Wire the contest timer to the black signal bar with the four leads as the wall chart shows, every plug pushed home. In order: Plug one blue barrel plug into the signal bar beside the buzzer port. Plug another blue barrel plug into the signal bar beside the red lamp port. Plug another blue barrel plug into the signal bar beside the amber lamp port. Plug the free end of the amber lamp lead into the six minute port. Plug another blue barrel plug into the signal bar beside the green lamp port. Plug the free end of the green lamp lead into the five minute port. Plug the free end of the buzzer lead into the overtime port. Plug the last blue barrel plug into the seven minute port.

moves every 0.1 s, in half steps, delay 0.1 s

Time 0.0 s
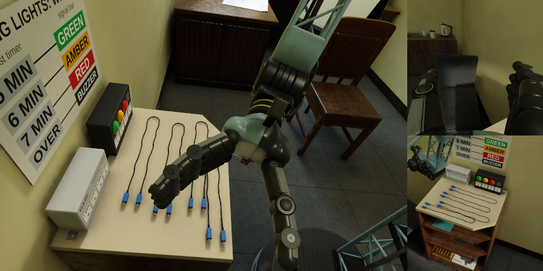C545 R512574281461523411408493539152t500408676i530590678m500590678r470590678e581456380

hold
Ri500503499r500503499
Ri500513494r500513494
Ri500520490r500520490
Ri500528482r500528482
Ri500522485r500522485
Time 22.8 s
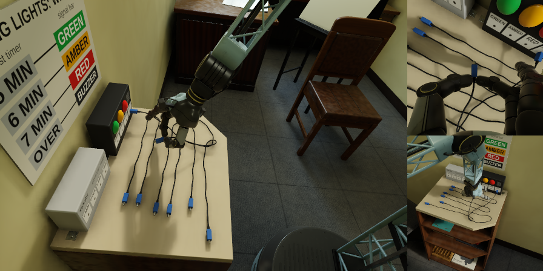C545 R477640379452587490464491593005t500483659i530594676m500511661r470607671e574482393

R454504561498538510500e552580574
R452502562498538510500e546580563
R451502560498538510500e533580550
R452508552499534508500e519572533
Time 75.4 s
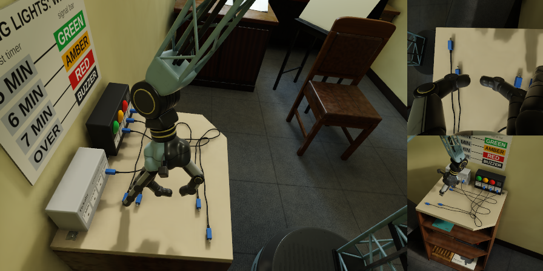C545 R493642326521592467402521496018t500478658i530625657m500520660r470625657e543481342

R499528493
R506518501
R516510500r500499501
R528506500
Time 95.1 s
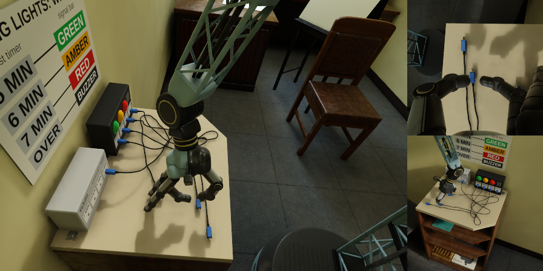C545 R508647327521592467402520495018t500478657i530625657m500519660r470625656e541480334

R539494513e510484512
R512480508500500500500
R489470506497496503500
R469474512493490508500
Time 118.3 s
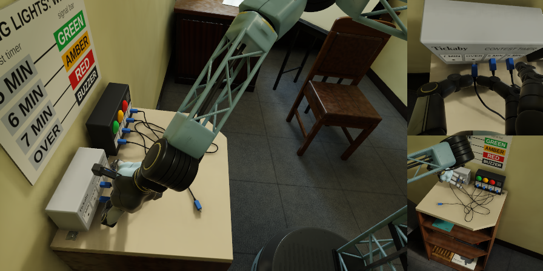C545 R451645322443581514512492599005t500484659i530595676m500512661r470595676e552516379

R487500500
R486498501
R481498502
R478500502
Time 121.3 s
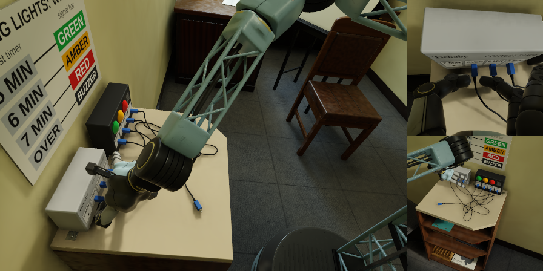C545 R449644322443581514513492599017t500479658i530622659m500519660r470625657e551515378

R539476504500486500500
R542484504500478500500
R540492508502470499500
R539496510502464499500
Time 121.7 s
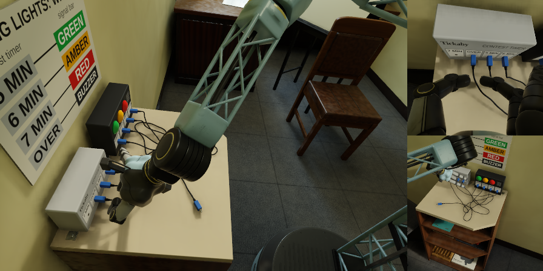C545 R456640323442581510506492599017t500479658i530622659m500519660r470625657e556510384

R539498510502462499500
R539498510500462500500
R539500510500462500500e535476531
R537500511499462498500e531478526
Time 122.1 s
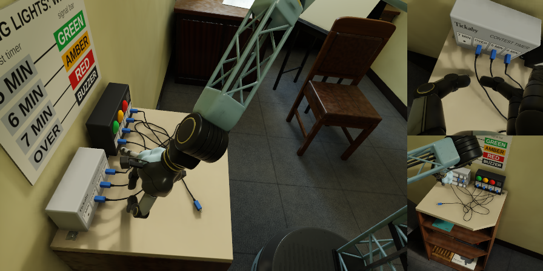C545 R465639324441581494477490597017t500478658i530622659m500519660r470625657e563504390

R538498508499460498500
R539498510500462500500
R539498510500462500500
R537500511502462499500
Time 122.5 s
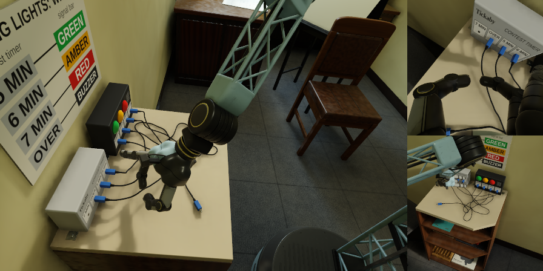C545 R473639326445581479451489587017t500478658i530622659m500519660r470625657e569499395

R536498509502462499500
R535498508500462500500
R534500511500462500500
R532504510500462500500
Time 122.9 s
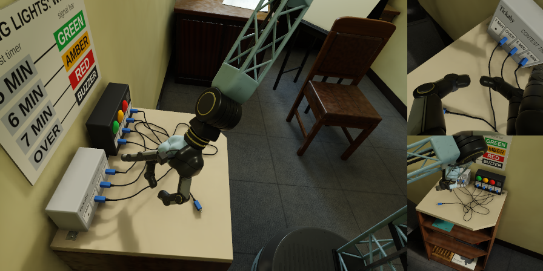C545 R481638327452581466430488570017t500478658i530622659m500519660r470625657e572493396

R529508510500462500500
R526510507500462500500
R525510508500462500500
R523510507500462500500
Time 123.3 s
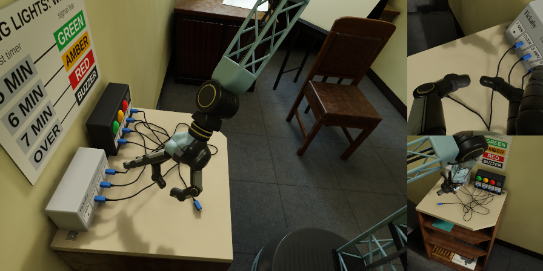C545 R487640329461581456415487551017t500478658i530622659m500519660r470625657e573491396

R525512508502462499500
R523512510502462499500
R523512510500462500500
R525510508500462500500
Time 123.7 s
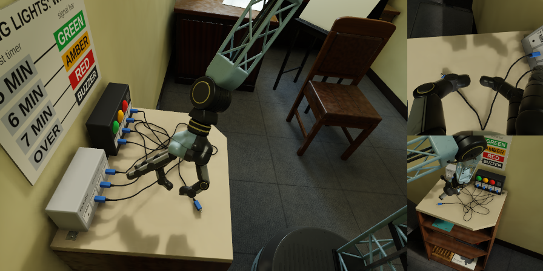C545 R493642331476581446403486522017t500478658i530622659m500519660r470625657e571491394

R525510508500464500500
R523512507500464500500
R522512505500462500500
R521510506500462500500e478514482
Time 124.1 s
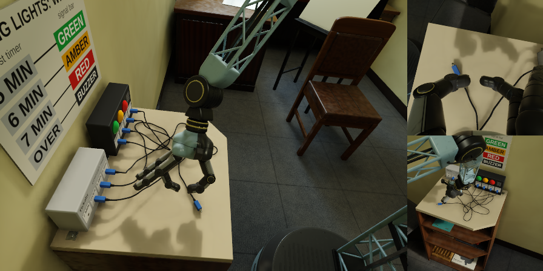C545 R498645332491581442401485496017t500478658i530622659m500519660r470625657e569494393

R521510506500464500500e481510482
R521510506500468500500
R517508505500474500500
R510504502500484500500
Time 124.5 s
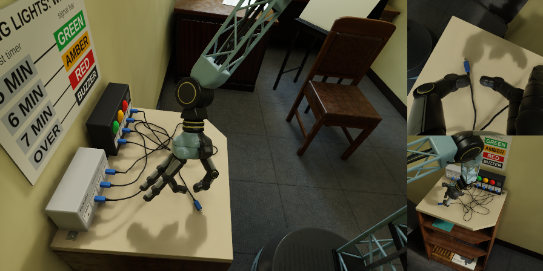C545 R503647334505581441406484470017t500478658i530622659m500519660r470625657e565497390

R503502500500492500500
R500500500
hold
hold
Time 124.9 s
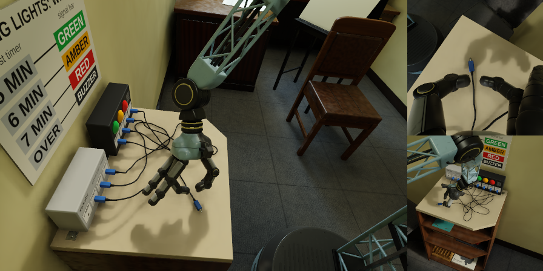C545 R504647334510581442409484463017t500478658i530622659m500519660r470625657e564498390

hold
R502504499
R503510497
R503516495502500499500
R505522493
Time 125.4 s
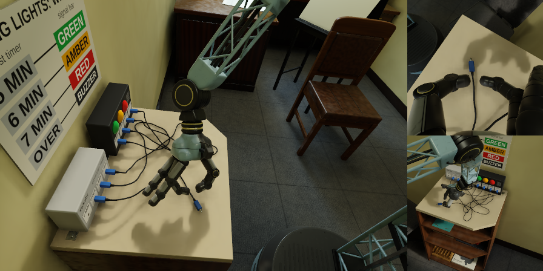C545 R505648334510581442409484463017t500478658i530622659m500519660r470625657e564499390

R507524489
R510524490500498500500
R508518491
R507512489
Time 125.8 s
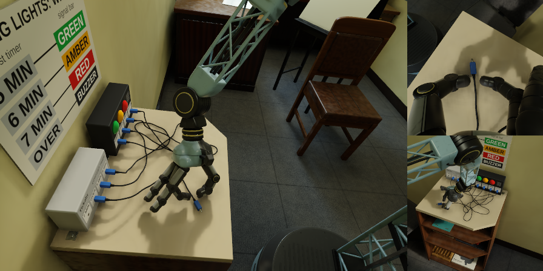C545 R506653332510581442409485462017t500478658i530622659m500519660r470625657e562502389

R505506493
R505506493
Rt500498502
Rt500501502i500502498m500496500
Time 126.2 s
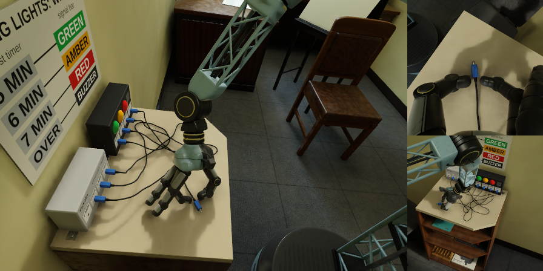C545 R507654331511581442409485462016t500480656i530622659m500519660r470625657e562502389

Rt500503502m500495500
Rm500495500
Rt500502502i500503497m500495500
Rt500502502m500495500
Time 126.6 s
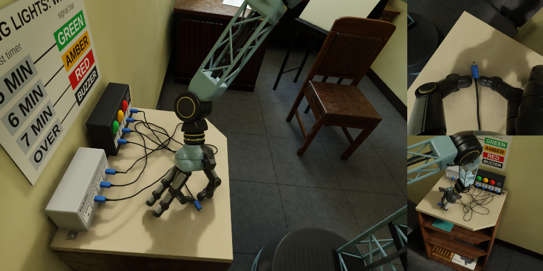C545 R507654330511581442409485462009t500483656i530621660m500515660r470625657e562502388

Rt500502502m500495500
Rt500499501m500498499r500499500
Rt500501499i500501499m500493495r500497503
Rt500504497i500497502m500488492r500493506
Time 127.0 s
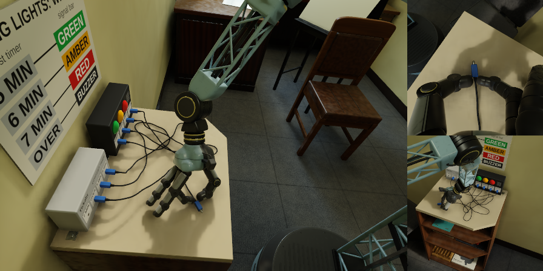C545 R507654330511581442409485462006t500484657i530621660m500513661r470625657e562502388

Rt500506497i500493505m500487492r500493506
Rt500507497i500493505m500486492r500491507
Ri500496503r500492506
Ri500499501r500494505
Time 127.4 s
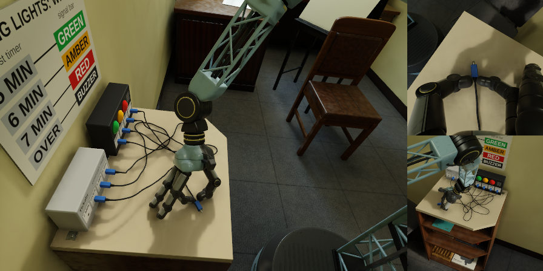C545 R507654330511581442409485462006t500483656i530610669m500513660r470616665e562502388

Rr500494504
hold
R502500499
R503494500i500499500r500492505
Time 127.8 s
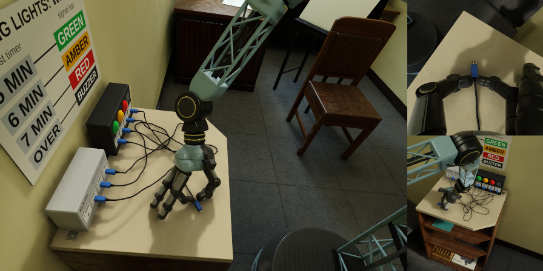C545 R507654330510581442409484462005t500483656i530609670m500512661r470613667e562502389

R503482500502502499500
R502470499502504499500r500492505
R498466494502512499500t500507497i500495503m500489494r500493504
R492472493503520497500t500504498i500493504m500493496r500494503
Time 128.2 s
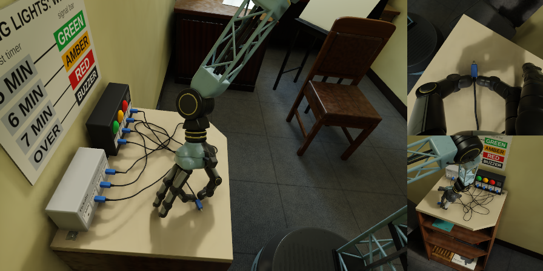C545 R507651330509581443408484463005t500483657i530607670m500512660r470606671e563499389

R485480491504528499500m500495497
R480486488506534501500m500493496r500496502
R477488488506538501500t500505497i500497501m500492495r500496502
R477488488504538499500t500506497m500491495
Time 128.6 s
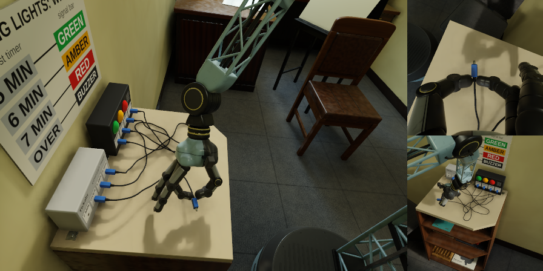C545 R504646328499583444403486481005t500483657i530601674m500512660r470600674e565492388

R476488486506538501500t500507496i500498501m500489494
R477488485506538501500t500508496i500497501m500488493r500498500
R479488486504540499500i500496501
R477488488506540498500t500509495i500497501m500486492r500498500
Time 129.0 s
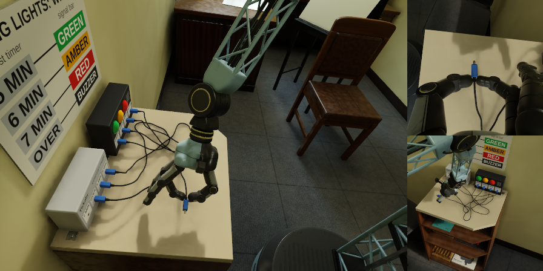C545 R499644325485585450401487508005t500483657i530598675m500512660r470596676e565487386

R476488486506538498500
R476488483506538498500
R474488487506538498500
R477490488506538498500
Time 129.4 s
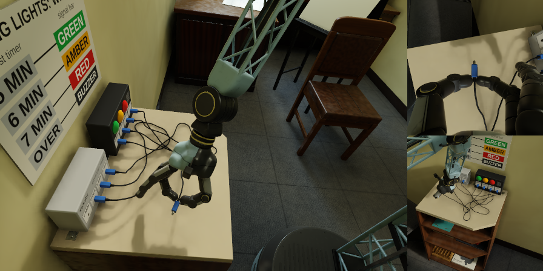C545 R495642323475587458406488532005t500483658i530595676m500512660r470594676e563482381

R473492486503538497500
R473494486502538499500
R469496487500538500500
R466500486497538503500
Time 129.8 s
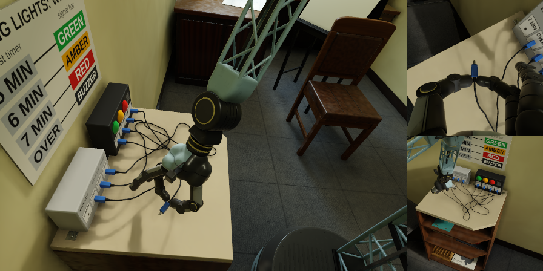C545 R488640320466589470420489559005t500483658i530595676m500512660r470594676e560478374

R463502486495538504500
R463502486495538504500
R462502485497538505500m500487493
R463504483497538505500e494542518
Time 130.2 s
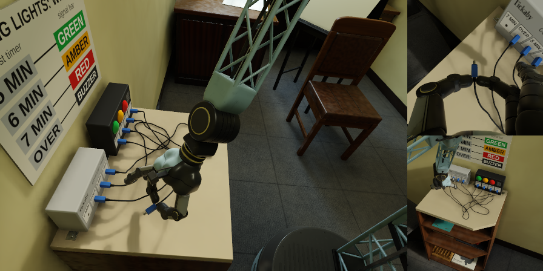C545 R481640318457588478440491579005t500483658i530595676m500512660r470594676e558482373

R463502486497538505500e493544516
R463502486498538507500e488542507
R461502483496538508500e484544503
R461504483496538508500e481544495
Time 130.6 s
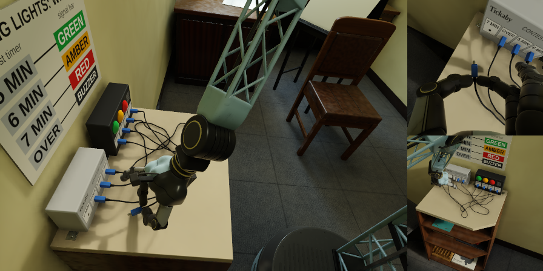C545 R473641315450586489464491593005t500484657i530595676m500512661r470594676e555490375

R461502487498538507500e478544489
R462502485499538508500e475540479
R460504486501536507500e473538473
R461508487499530506500e472536469
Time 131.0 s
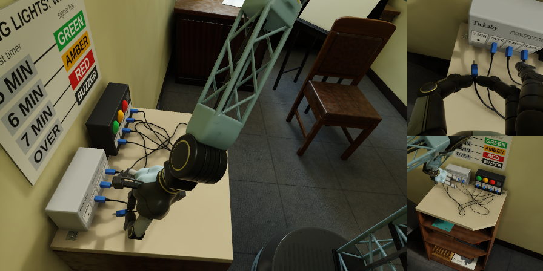C545 R464641313445583502492492599005t500484657i530595676m500512661r470594676e551498372

R462512492501522504500e476532473
R463516496500512503500
R470516498
R477512500t500507495i500499500m500488493
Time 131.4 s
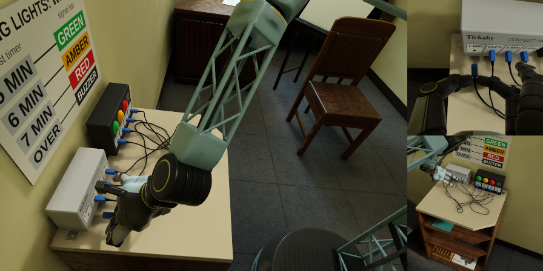C545 R456644311444582511508493599005t500484657i530595676m500512661r470594676e546505367

R487506500501500502500t500507496m500489494
R496504498t500504498m500493497r500499501
Rr500500501
hold
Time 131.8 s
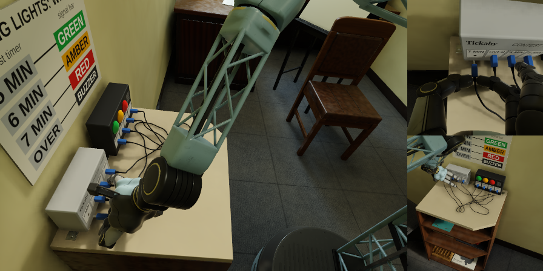C545 R453646311443582511509492599005t500484657i530594676m500512661r470594676e545507365

hold
hold
R497500503500502500500t500505497i500501500m500492495r500500499
R493500503500504500500
R490500503500504500500t500506497m500491495
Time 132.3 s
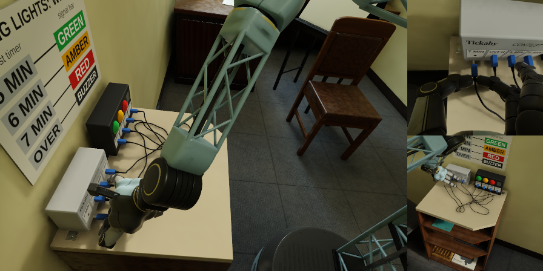C545 R453646311443582512509492599005t500484657i530594676m500512662r470594677e545507365

R488498502501504502500r500501500
R488498502t500505498m500490494
R489500499
R487500500
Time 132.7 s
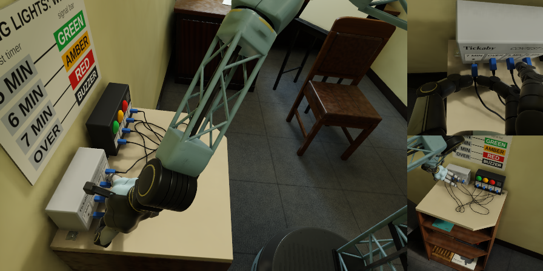C545 R451646311443581513512492599005t500484657i530595676m500512662r470595676e544508364

R487500500
R483498501t500506497m500488493
R477498500t500508496m500486492
R478498502m500485491
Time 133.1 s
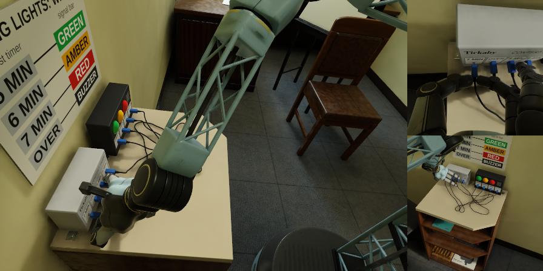C545 R449646311443581513512492599005t500484658i530595676m500512661r470595676e543508363

R478500502t500510495m500483491
Rt500511494m500482489
Rm500481489
hold
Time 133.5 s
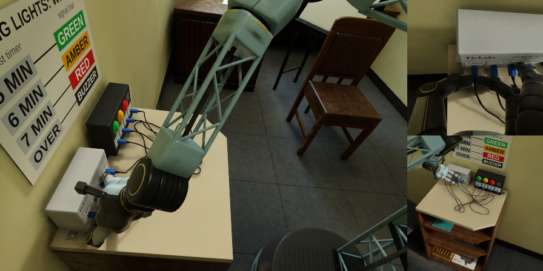C545 R447646311443581514512492599005t500484658i530595676m500512661r470595676e543508362

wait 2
R491500502
R494500502
R497502503
R498502501
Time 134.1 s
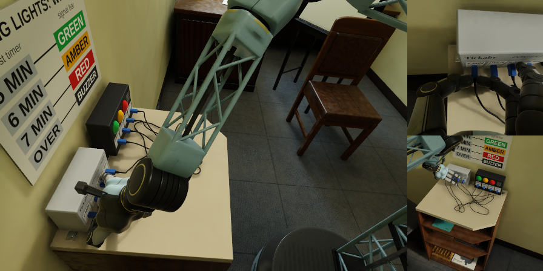C545 R447646311443581514513492599005t500484658i530595676m500512661r470595676e543508362

Rt500508495i500506497m500487492r500507496
R500502500t500501498i500513493m500497497r500518490
Rt500497500i500522487m500505499r500523486
Rt500496500i500522485m500506500r500522486
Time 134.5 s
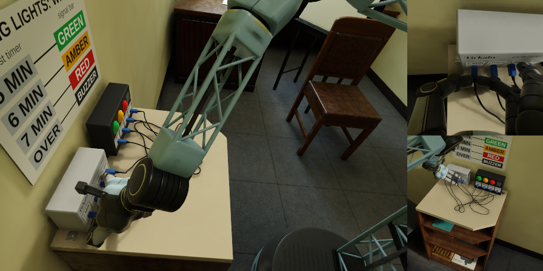C545 R447646311443581514512492599005t500484658i530600674m500513660r470600674e543508362

R498500501t500495501i500518487m500507501r500520484
Rt500497500m500504500r500516485
Rt500499500m500501500r500513488
R501498502
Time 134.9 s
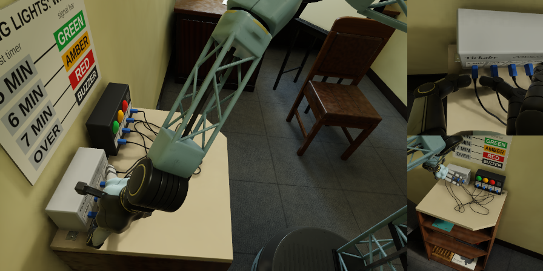C545 R447646311443581513512492599016t500480658i530624658m500519660r470625657e543508362

Rm500499500
Rr500502498
Rr500501500
Rr500499501
Rr500497503
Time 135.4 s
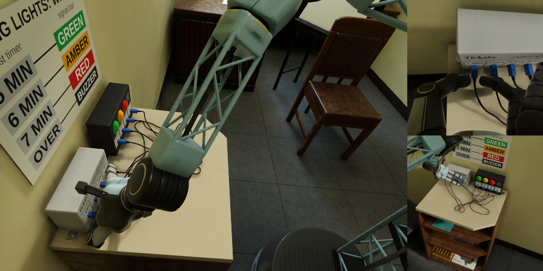C545 R447646311443581513512492599015t500480658i530625657m500518660r470631651e543508362

R507494499r500497504
R514486499
R527474499r500499500
R543464499t500498500m500502500r500500501e518464519
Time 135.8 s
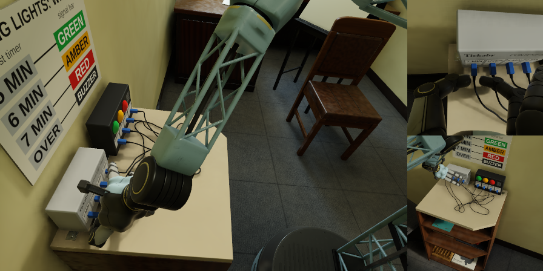C545 R449644311443581513512492599015t500480658i530625657m500518660r470626656e543507363

R556450499t500495500m500506500e526452525
R566438498t500491500m500509500r500500501e531438526
R576430498t500489500m500511500r500499501e536428525
R580426497t500489500m500510500
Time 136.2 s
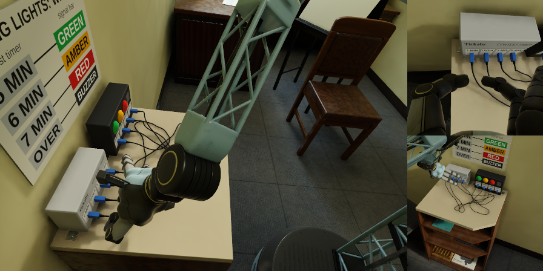C545 R461633311443581513512492599027t500474658i530625657m500525660r470626656e548497368

R577428497
R568436499t500495501
R551452500t500498500
R533470499
